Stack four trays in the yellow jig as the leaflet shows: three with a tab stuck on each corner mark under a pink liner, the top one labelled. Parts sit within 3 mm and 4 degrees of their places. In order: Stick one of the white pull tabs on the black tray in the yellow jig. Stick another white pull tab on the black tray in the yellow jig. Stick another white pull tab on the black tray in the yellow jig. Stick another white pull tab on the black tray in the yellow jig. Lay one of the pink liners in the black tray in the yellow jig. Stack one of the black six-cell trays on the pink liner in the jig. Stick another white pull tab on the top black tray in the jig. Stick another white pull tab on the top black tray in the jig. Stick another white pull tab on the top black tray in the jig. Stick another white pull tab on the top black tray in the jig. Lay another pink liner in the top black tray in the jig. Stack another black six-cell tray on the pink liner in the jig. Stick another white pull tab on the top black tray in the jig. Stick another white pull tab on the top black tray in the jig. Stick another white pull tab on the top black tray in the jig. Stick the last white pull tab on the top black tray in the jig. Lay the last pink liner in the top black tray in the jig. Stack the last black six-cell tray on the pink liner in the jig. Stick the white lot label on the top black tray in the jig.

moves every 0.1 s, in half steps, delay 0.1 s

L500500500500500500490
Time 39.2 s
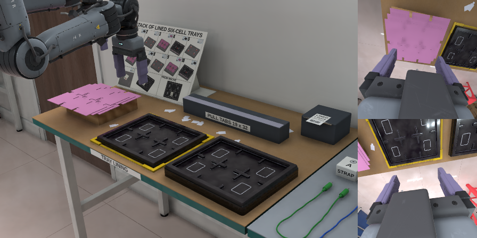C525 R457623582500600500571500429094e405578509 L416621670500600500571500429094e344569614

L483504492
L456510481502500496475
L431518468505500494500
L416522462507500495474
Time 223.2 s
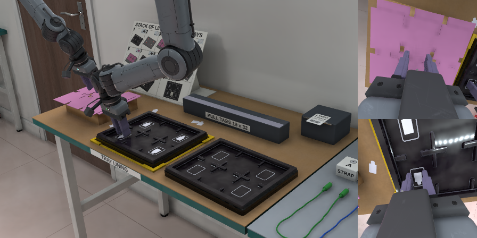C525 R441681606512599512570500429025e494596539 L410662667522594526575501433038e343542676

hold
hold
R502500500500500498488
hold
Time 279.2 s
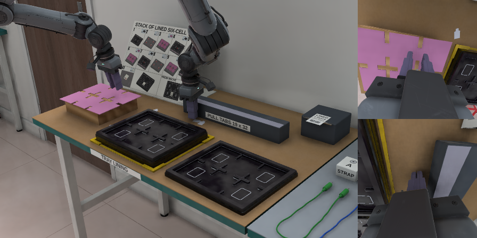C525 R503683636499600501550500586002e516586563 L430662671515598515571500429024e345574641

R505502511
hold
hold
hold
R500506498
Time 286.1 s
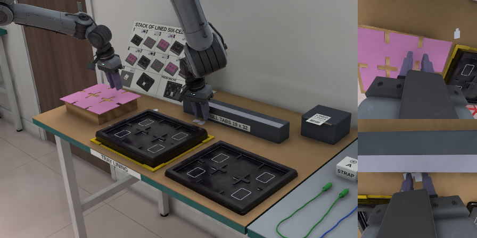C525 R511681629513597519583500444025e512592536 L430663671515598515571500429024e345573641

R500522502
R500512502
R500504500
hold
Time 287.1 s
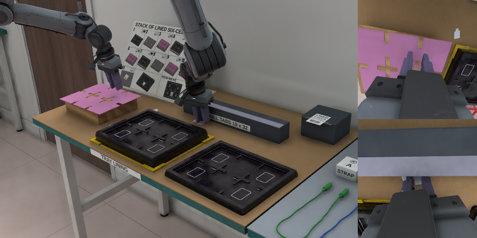C525 R511684629513597519582500443021e512592538 L430663671515598515571500429024e345573641

R498502500500500500497
hold
R498502500500500500497
hold
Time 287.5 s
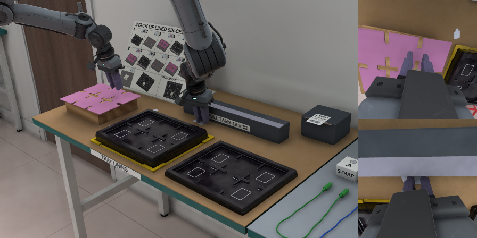C525 R511684629513597518582500443015e512592538 L430663671515598515571500429024e345573641

hold
hold
R498498500
R498492500500502500510
R500490498500508500500
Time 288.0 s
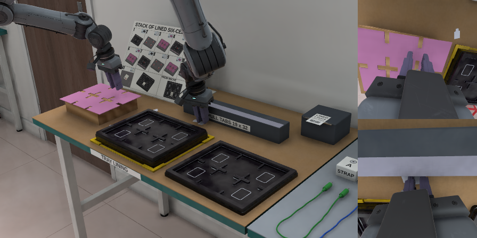C525 R511684629513598518582500443015e512593538 L430663671515598515571500429024e345573641

R500490496500512500500
hold
hold
hold
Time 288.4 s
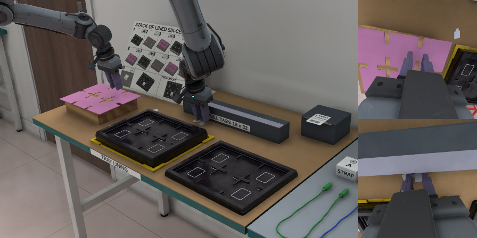C525 R511682629514598517578500438025e511593537 L430662671515598515571500429024e345573641

R500500500
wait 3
R500496500
R498496498
R498504498500502500500
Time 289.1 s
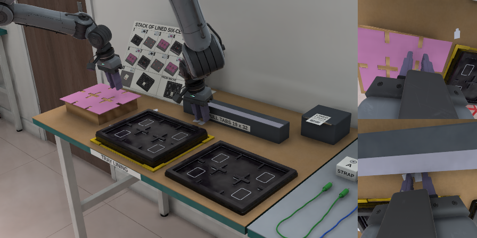C525 R511682628514597518579500438025e511593536 L430662671515598515571500429024e345573641

R500512500
R500512502
R500510500
hold
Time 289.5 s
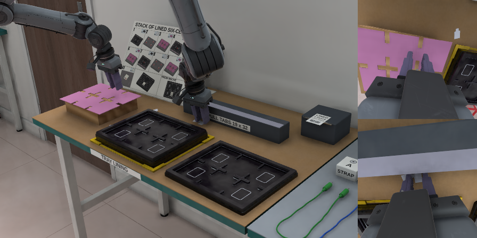C525 R511684628514598517578500437025e511593537 L430662671515598515571500429024e345573641

R500502500
R500502500500500500497
hold
hold
hold
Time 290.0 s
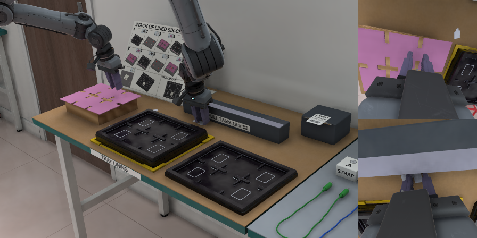C525 R511684628514598517578500437022e511593537 L430663671515598515571500429024e345573641

R500502500500500500497
hold
R500502500500500500497
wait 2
R500502500500500500496
R500502500500500500509
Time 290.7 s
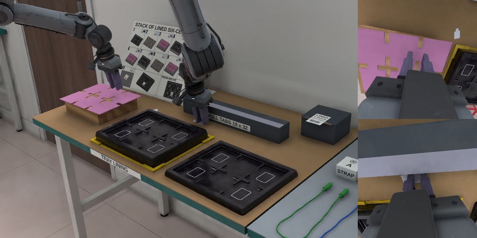C525 R511684628514598517578500437019e511593537 L430662671515598515571500429024e345573641

hold
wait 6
R502502498
R505502494
R507502493
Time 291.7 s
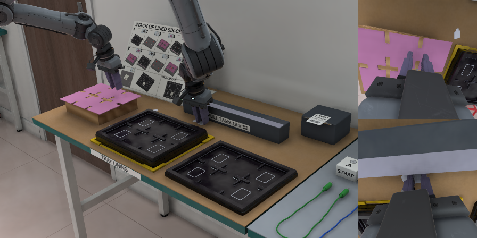C525 R511684628514598518578500438019e511593537 L430662671515598515571500429024e345573641

R511502491
R513502489500500500497
R511502491
hold
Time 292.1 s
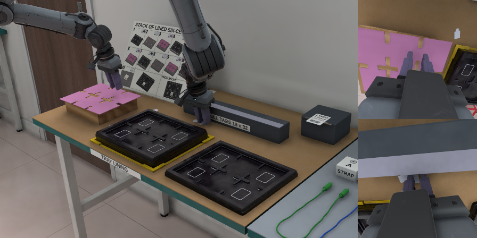C525 R513684627513598518578501438018e511593535 L430662671515598515571500429024e345573641

R504502496
hold
hold
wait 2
R500494500
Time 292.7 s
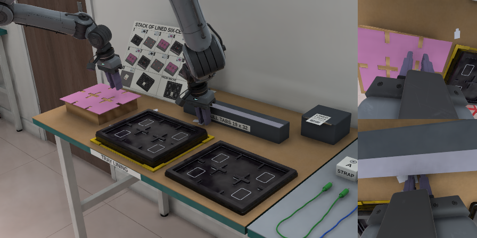C525 R513684627513598518578501438015e511593535 L430662671515598515571500429024e345573641

R498488498498500500517
R485490490489500507500
R474496481480500514500
R477500485476500517500
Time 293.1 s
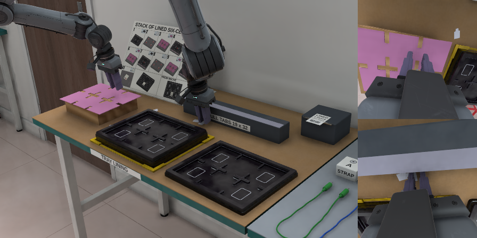C525 R511683625510599512578500437015e507594536 L430663671515598515571500429024e345573641

R487502492478500516500
R494502497487500511500
R498500498
hold
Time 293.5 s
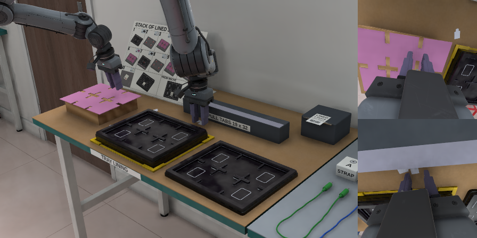C525 R508683623500600500578500437032e502595542 L430662671515598515571500429024e345573641

hold
R500506502
R498512502
R498512502
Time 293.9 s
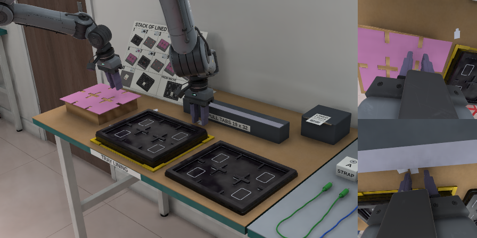C525 R508684623500600500578500437032e502595542 L430662671515598515571500429024e345573641

R498508502
R500506502
R500506500
R502506498
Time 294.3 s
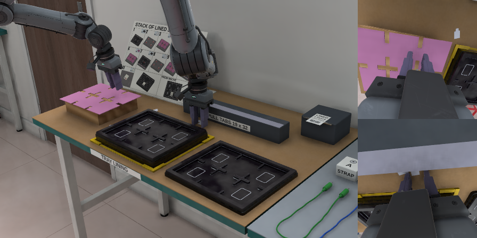C525 R508685623500600500578500438032e502594543 L430663671515598515571500429024e345573641

hold
R504506496
R507506495
hold
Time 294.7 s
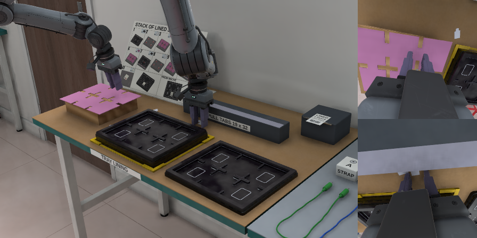C525 R508685623500600500578500438031e502594542 L430663671515598515571500429024e345573641

R509506493
R511506491
hold
R513506489
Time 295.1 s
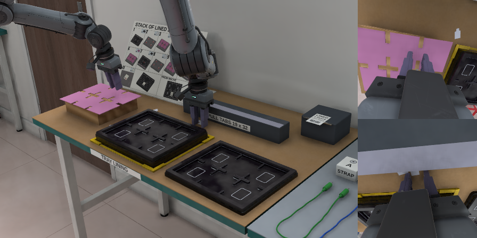C525 R508685623500600500578501438031e503594542 L430662671515598515571500429024e345573641

R515506490
R515506488
R515506488
R513506487
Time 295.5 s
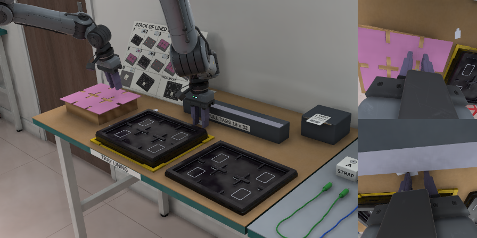C525 R509685622499600500578501438031e503594541 L430662671515598515571500429024e345573641

R513506489
hold
hold
R504502496496500496500
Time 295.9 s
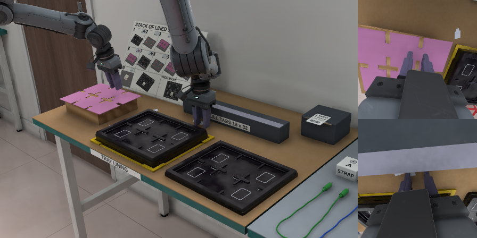C525 R510685622499600500578501438031e503595541 L430662671515598515571500429024e345573641

R500498498497500494500
R498494502
R496492504
R491494507
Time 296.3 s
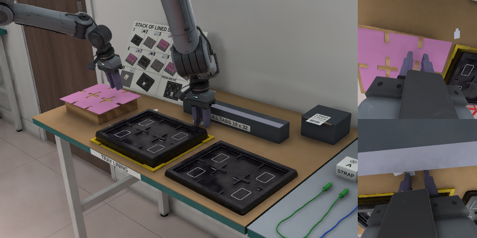C525 R510684622502600499578498438032e503594541 L430662671515598515571500429024e345573641

R487498509
R489502507
R496506502
R500508500
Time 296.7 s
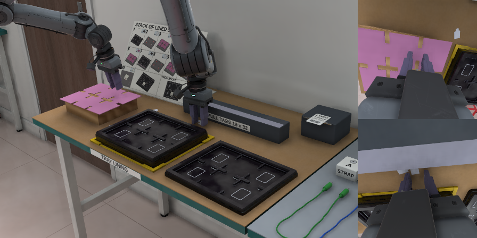C525 R508684623502600499578498438032e503594542 L430662671515598515571500429024e345573641

R502508500
R500506502
R502506500
hold
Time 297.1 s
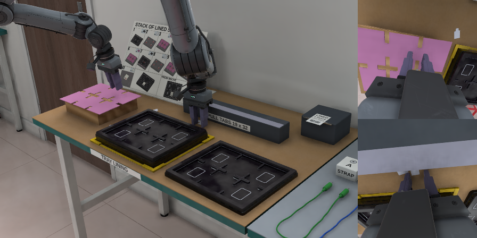C525 R508685623502600499578498438032e503594543 L430663671515598515571500429024e345573641

R504506498
R506506497
R507506495
R509506495498500498500
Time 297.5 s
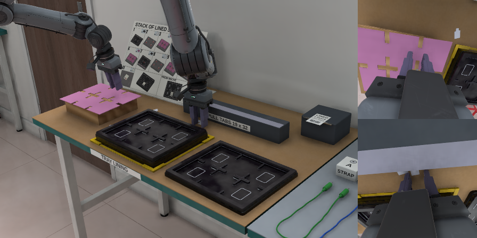C525 R508685623501600499578499438032e503594542 L430663671515598515571500429024e345573641

R511506493
hold
R513506491
R515506490
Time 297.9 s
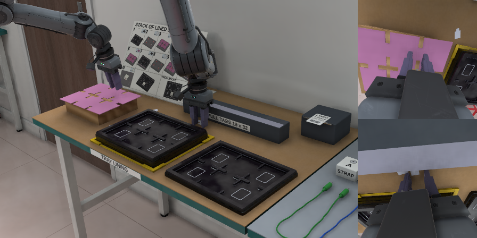C525 R508685623501600499579499438033e503594542 L430662671515598515571500429024e345573641

R515506490
R513506489
R513506489
hold
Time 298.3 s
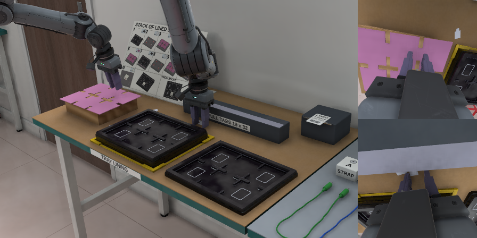C525 R509685623500600500579499438033e503594542 L430662671515598515571500429024e345573641

R513506489
hold
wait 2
R515506490497502494500
R515506488
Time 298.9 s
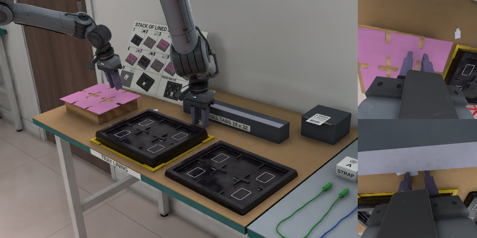C525 R509685623501600500579499438033e503594542 L430662671515598515571500429024e345573641

hold
R515508488
R513508489
R515508488
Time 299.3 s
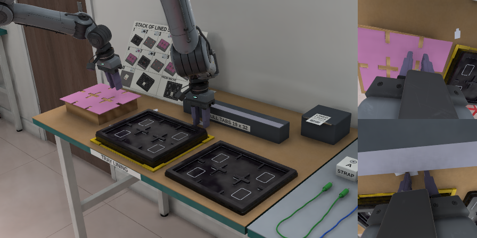C525 R510685622501600500578499438033e503594541 L430662671515598515571500429024e345573641

R515508488496500496500
hold
hold
hold
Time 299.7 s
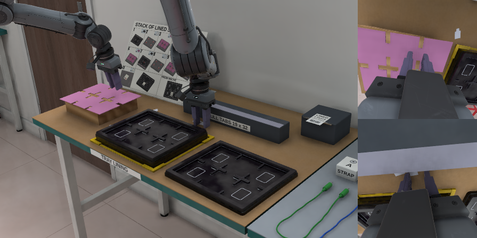C525 R510685622501600499578499438033e503594541 L430662671515598515571500429024e345573641

R513506489498500498500
R511504489
hold
R507502493
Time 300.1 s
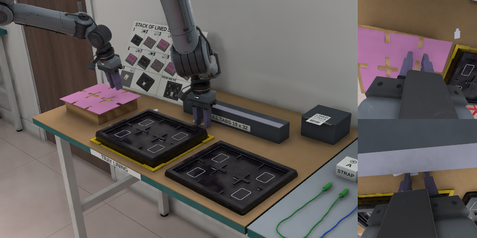C525 R511685621501600499578499438032e503594541 L430662671515598515571500429024e345573641

hold
R504500496
R500494498500500500500
R500490502504500500494
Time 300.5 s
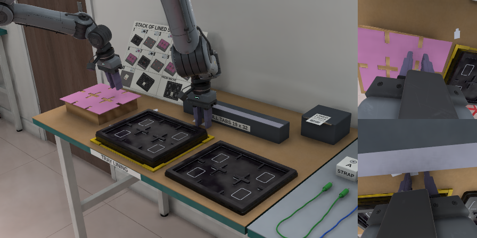C525 R511684621501600499578498438032e503595540 L430662671515598515571500429024e345573641

R504488515513498495500
R511486527520494486500
R513486532524494483500
R511488527522494484500
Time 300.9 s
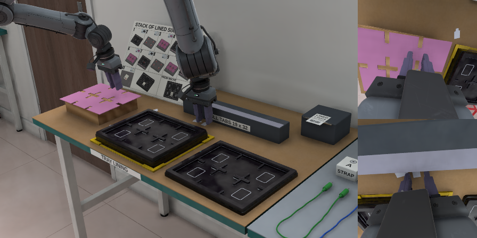C525 R513682626510599512580499440026e509593536 L430662671515598515571500429024e345573641

R504494517515496492500
R501498506
R500500500
hold
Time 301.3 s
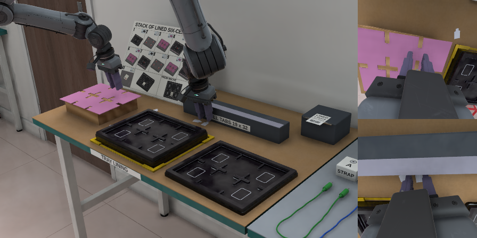C525 R514681628513597519581500441026e512593535 L430662671515598515571500429024e345573641

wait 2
R500510498500502500500
R502520496498504500500
R502520498498504500500e505498511
R500512500
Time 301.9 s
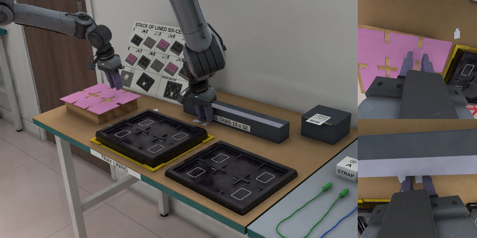C525 R514683627513598518580500440026e512593536 L430663671515598515571500429024e345573641

hold
R500502500
R500502500500500500497
R500502500500500500496
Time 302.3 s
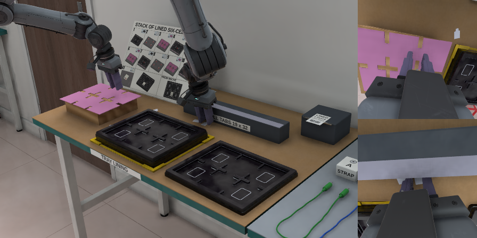C525 R514684627514598517580500440026e512592537 L430662671515598515571500429024e345573641

hold
R502502498500500500497
hold
R500502500500500500497
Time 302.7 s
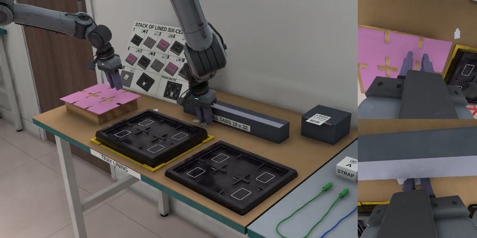C525 R514684627513598518580500440019e512593536 L430662671515598515571500429024e345573641

hold
hold
R500502498500500500496
R500502498500500500509
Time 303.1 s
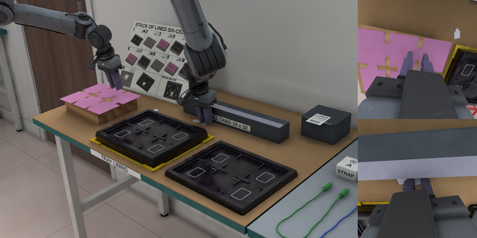C525 R514684627513598518580500440015e512593536 L430662671515598515571500429024e345573641

hold
hold
hold
R500502498500500500497
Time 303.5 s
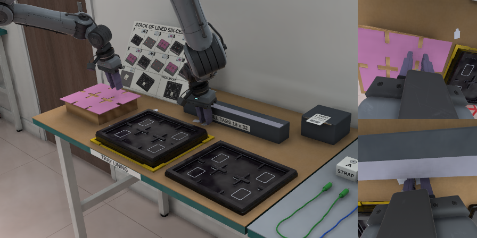C525 R514684627513598518580500440018e512593536 L430662671515598515571500429024e345573641

R500500500
R500496500
R500492500500500500510
R502490498
R502492496
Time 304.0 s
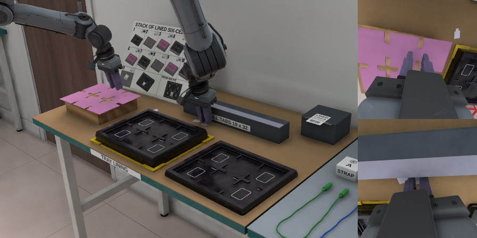C525 R514683627513598518580500440015e512593536 L430662671515598515571500429024e345573641

R502496496
R500498500
hold
hold
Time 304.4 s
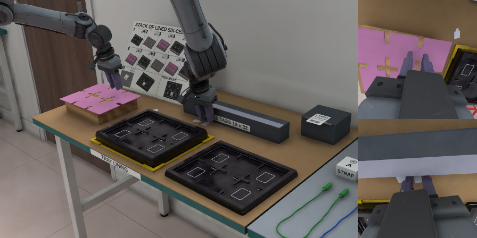C525 R515682627513598518580500440026e512593535 L430662671515598515571500429024e345573641

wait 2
R500506500
R500512502
R500510502
R500508500
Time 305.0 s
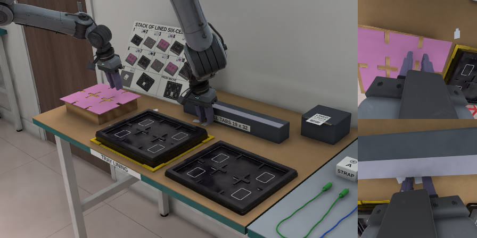C525 R514684627513598518580500440026e512593536 L430662671515598515571500429024e345573641

hold
hold
R500502500500500500497
hold
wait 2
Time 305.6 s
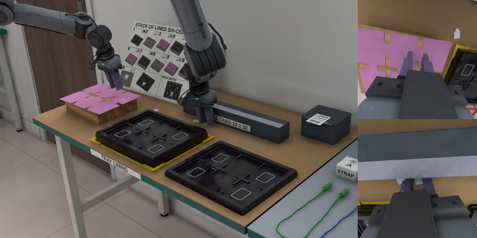C525 R514684627513598518580500440026e512593536 L430663671515598515571500429024e345573641

hold
R500502500502500500497
hold
R500502498500500498497
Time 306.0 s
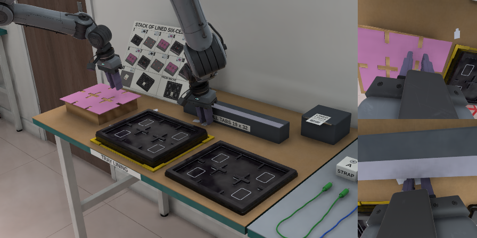C525 R514684627513597518580501440020e512593536 L430662671515598515571500429024e345573641

hold
hold
hold
hold
R500502500498500500500
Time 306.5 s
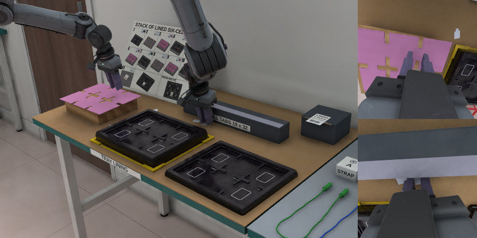C525 R514684627514597518580500440019e512592536 L430662671515598515571500429024e345573641

R502504498
R502504496498500498500
R505504494
R505504494
